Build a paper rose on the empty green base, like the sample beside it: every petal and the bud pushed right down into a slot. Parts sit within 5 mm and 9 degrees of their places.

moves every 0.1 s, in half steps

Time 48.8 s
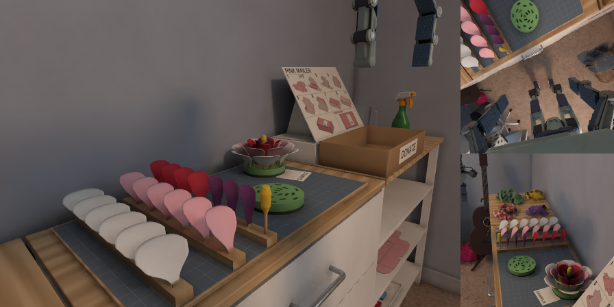C514 R560498362499600501584500555138e604392295

hold
B504501502
B514504509
B528509517
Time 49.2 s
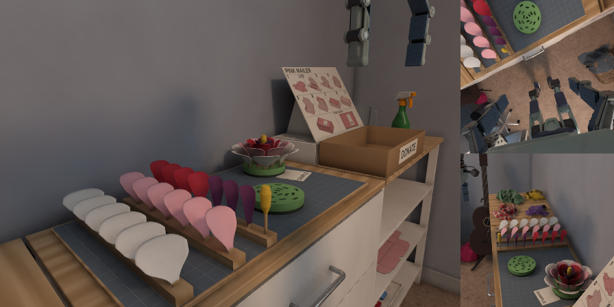C514 R556498363499600501583500556138e602392296

B540513524
B550516530
B555518534
B558519536
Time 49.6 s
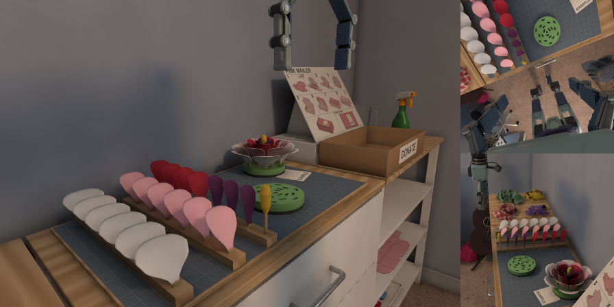C514 R529498371499600501577500564138e584392307

B557518535
B551516531
B542514526
B532511520
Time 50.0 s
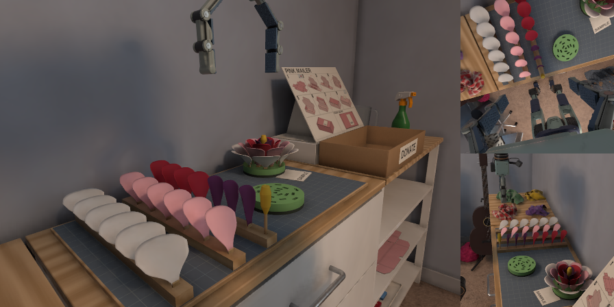C514 R503499376500600500571500570138e562392318

B519506512
hold
hold
hold
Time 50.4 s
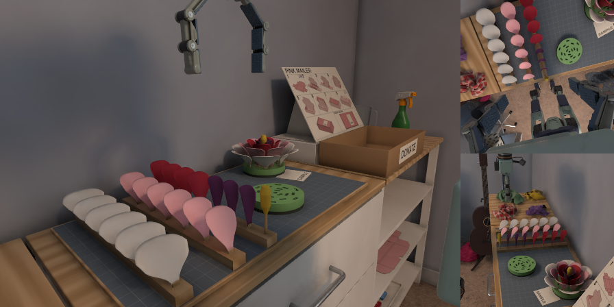C514 R500498376499600500570500571138e557392320

hold
hold
hold
R490492489500500500460
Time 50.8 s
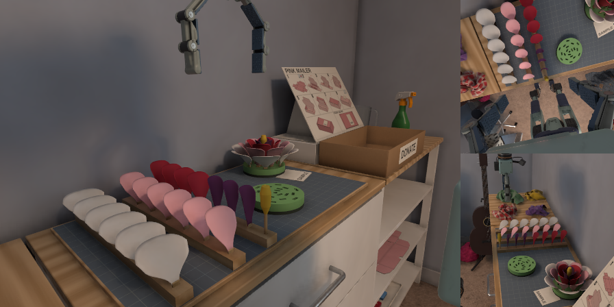C514 R500498376499600500570500571138e557392320

R477486476
R455488452
R437494431
R426504419
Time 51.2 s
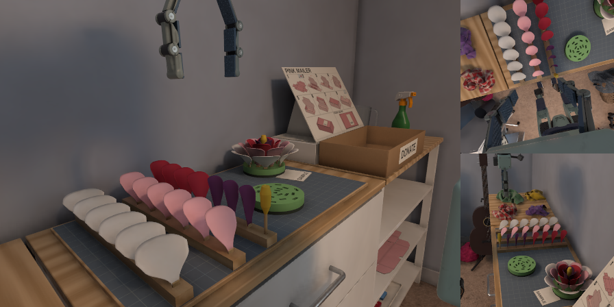C514 R489496365499600501570500571098e556392318

R424516415
R432546425
R443576437500502500500
R461600458
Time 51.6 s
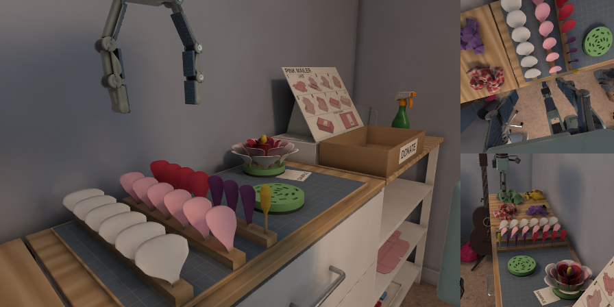C514 R476506351500600501571499571098e547395318

R475612472
R488614485
R495612492
R498596499499500502500
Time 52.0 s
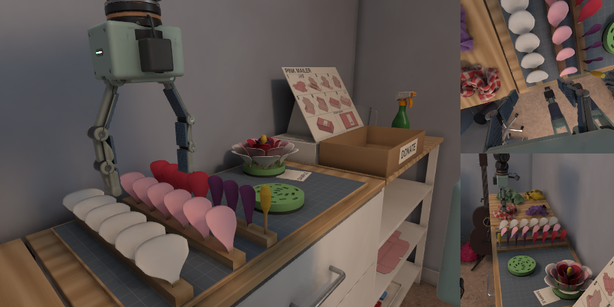C514 R472533346501600500571499571098e533401323

R500576500
R502548501
R502526501
R500510500
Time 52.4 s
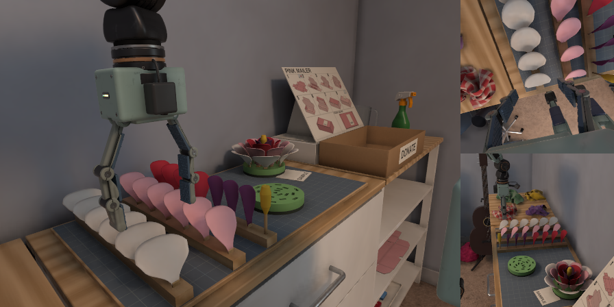C514 R472542346500600500571500571098e526406326

R500502500
hold
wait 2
R499516502
R499534502
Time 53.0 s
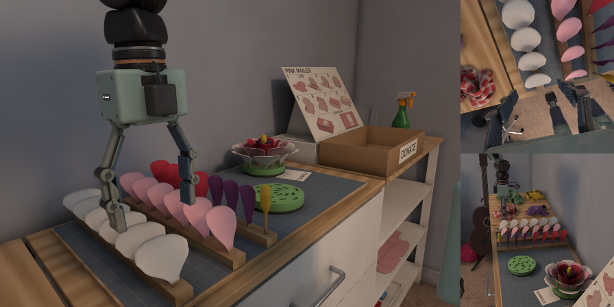C514 R472543346500600500571500571098e525406326

R498554503
R499564502
R500556500
R498536499
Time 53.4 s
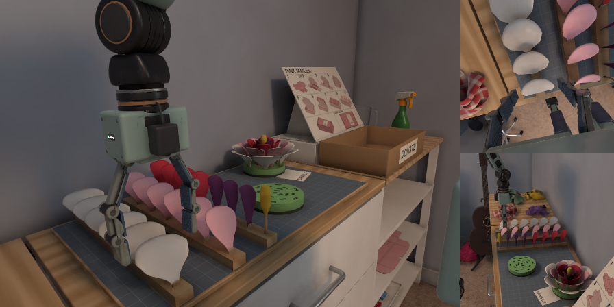C514 R472556347500600500571500571098e518413329

R500516500
hold
hold
hold
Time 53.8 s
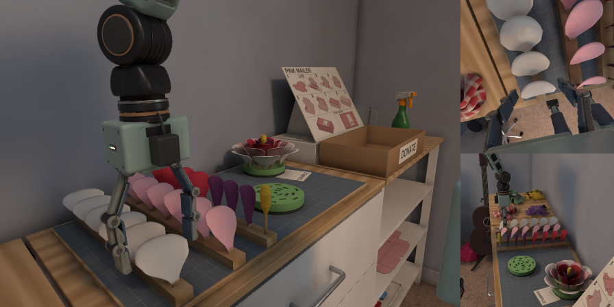C514 R472558347500600500571500571098e516414329

R500500500500498500475
hold
R500500500500500500500
hold
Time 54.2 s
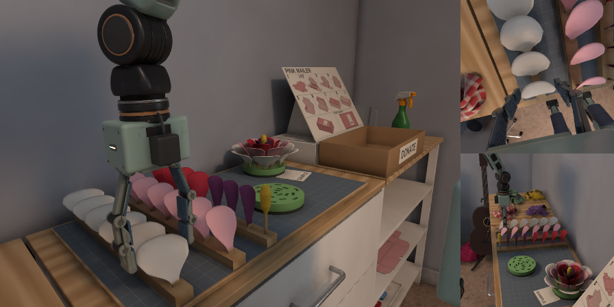C514 R472558347500600500570500571082e516414329

hold
hold
hold
R500498500
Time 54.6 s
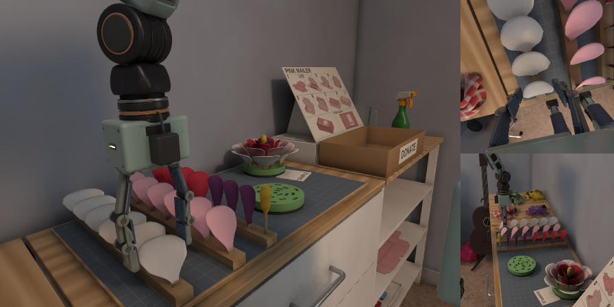C514 R472557347500600500570500571075e517414329

R500496500
hold
hold
hold
R500478500
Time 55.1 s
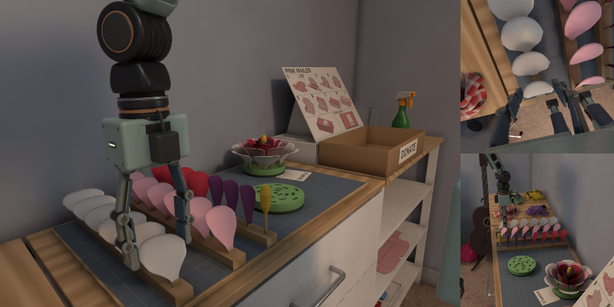C514 R472557347500600500571500571074e517413329

R500454500
R503422509
R509400523
R520396551
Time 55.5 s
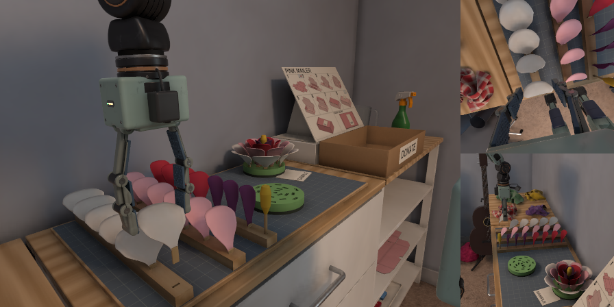C514 R472545348500600500570500571074e527405327

R531414577
R539444601
R545470615500500500500
R547488619502502501500
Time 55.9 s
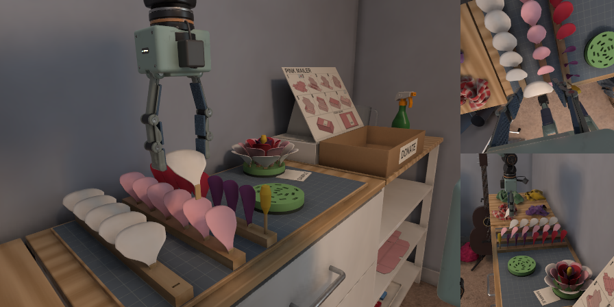C514 R480528366499600500570500571074e537401331

R549496620
R548500617
R547502619502500501500
R548502621
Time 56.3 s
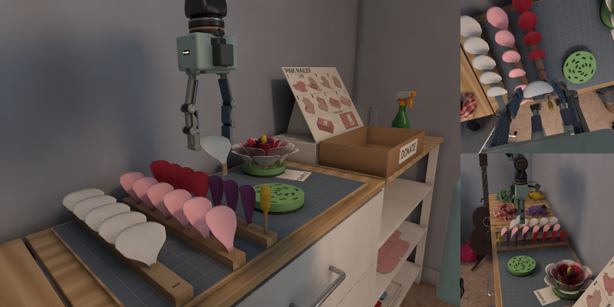C514 R491527395498600501571500570074e539404342

R548502621
R547506619
R547516616
R545536607503500502500
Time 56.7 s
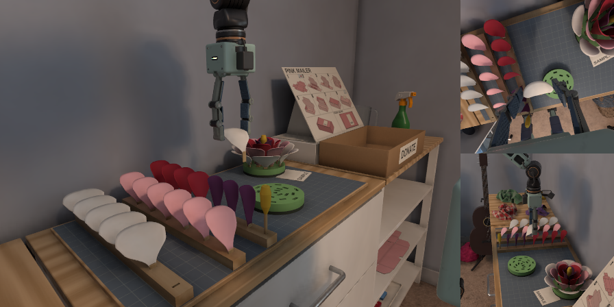C514 R502529421498600501571501571074e540412357

R538558596
R525572561
R509574530
R500554507
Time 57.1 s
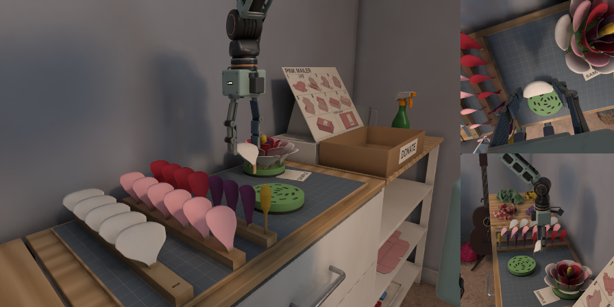C514 R508543436497600501571501571074e540424369

R500532500
R498514499
hold
hold
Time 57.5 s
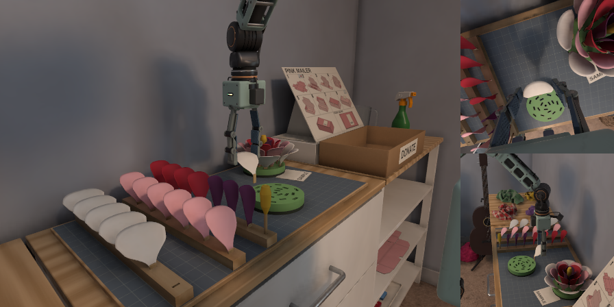C514 R508548436497600502571500571074e539426370

hold
hold
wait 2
R508508498
R515516495
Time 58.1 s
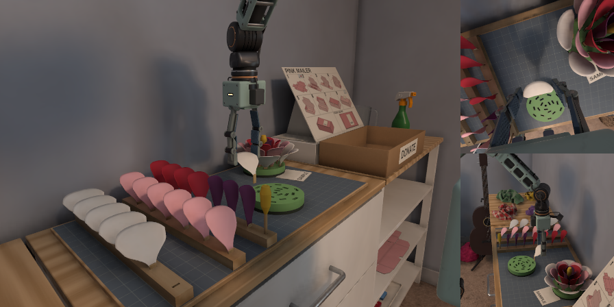C514 R508548436497600503571500571074e540425370

R511516498
R502510501
R499510502
R500510500
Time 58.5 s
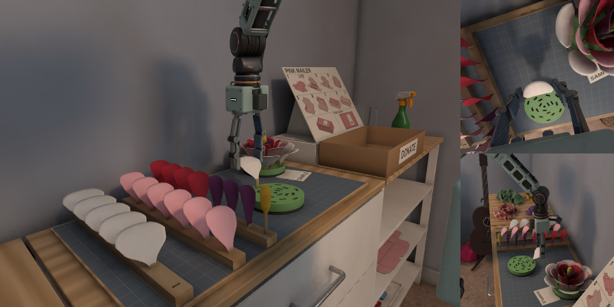C514 R510551436497600503571500571074e540426371

R500510500
R500512500
R496520502496500495500
R495524504492500490500
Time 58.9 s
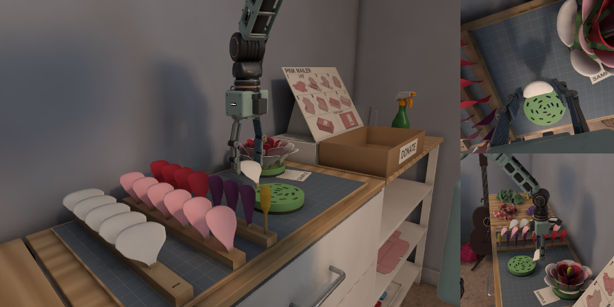C514 R509554436499600501571500570074e538429373

R495518504494500491500
hold
hold
hold
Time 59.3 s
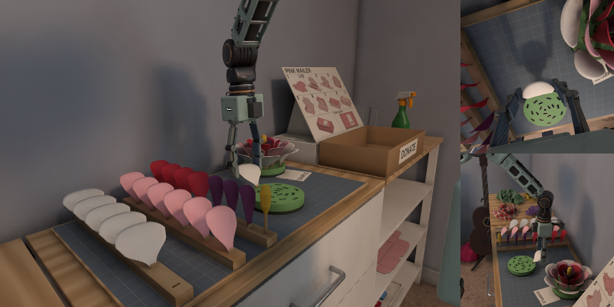C514 R509556436503600498571499570075e536433374

R503502499500500500497
R501502498500500500514
hold
R500500500
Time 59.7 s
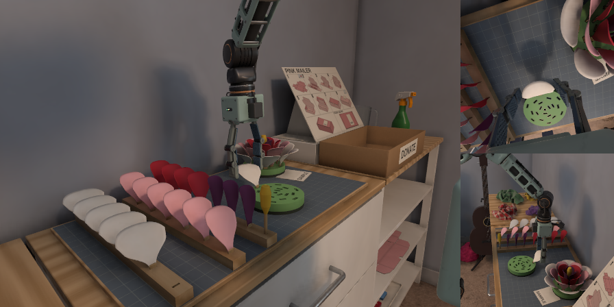C514 R509556436503600498571499570087e536433374

hold
R499498502
R492488509
R482472512
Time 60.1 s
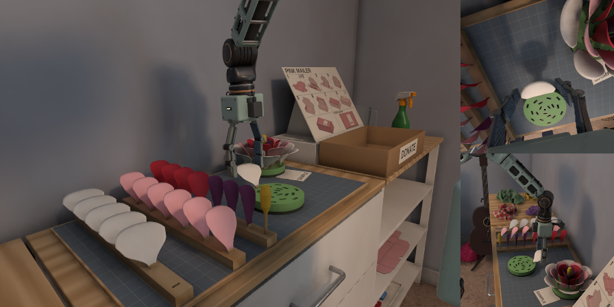C514 R508555437503600498571499570089e536433374

R477448492
R472434463
R459448431
R448474407
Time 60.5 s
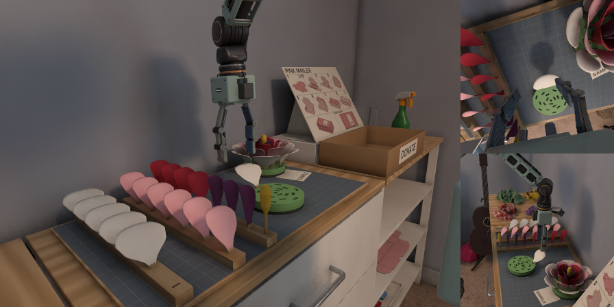C514 R502544430502600499571499570089e535425367

R441492396500500500500
R440496394
R439498392499500502500
R439500392499498502500
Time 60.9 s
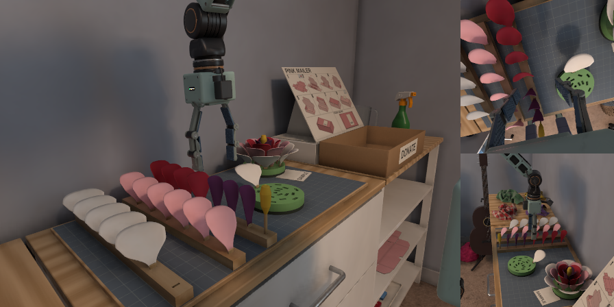C514 R489543407502600499571499570089e530417354

R441500393
R440500394502500501500
R440500397
R440500394499500502500
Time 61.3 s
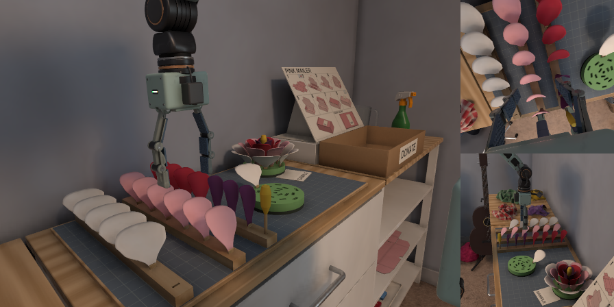C514 R476543384501600500571499571089e524413342

R440504394
R443508399499500502500
R452512416
R463516436
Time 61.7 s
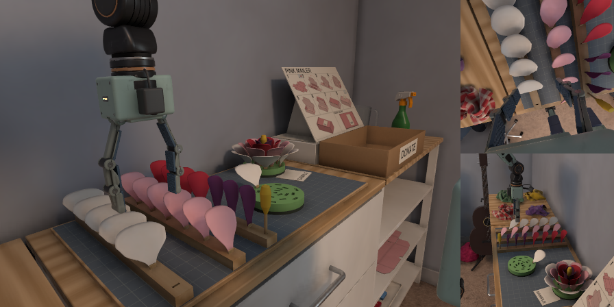C514 R464544362500600500571500571089e519413332

R478518464
R491518485
R499512497
hold
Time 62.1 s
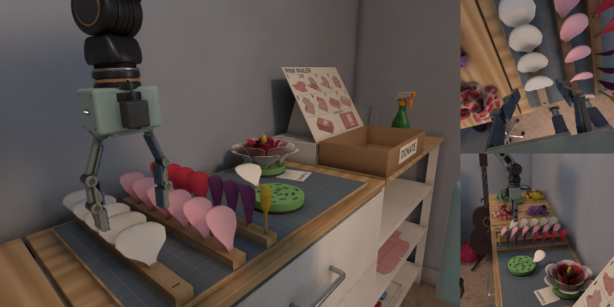C514 R461548357500600500571500571089e516415331

hold
hold
hold
R502520501500500500509
R503542502
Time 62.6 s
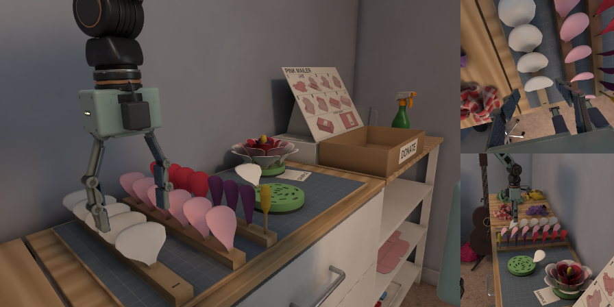C514 R461549357500600500571500571090e515416331

R502548504
R501540503
R500524500
hold
